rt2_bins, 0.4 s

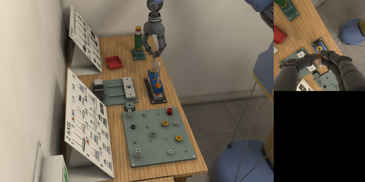R 675 -288 190, -1 1 -100, -80 60 1, 9, tips 0 -18 176, 15 12 178, -15 15 178. Base. Camera 961 933 976, -12 -76 -64, -99 16 0

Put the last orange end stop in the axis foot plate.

0 128 128 97 132 126 128 255 128 128 128 128 128 128 128 128 128 128 128 128
